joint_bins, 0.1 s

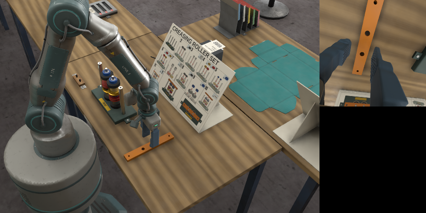R joints 40 16 136 6 30 -33, 310 -213 61, 0 7 -100, 20 98 7, 46. Torso joints 158. Base. Camera -264 -873 1111, 49 50 -71, 71 -70 0

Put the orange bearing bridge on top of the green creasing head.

129 134 129 129 121 126 130 128 128 128 128
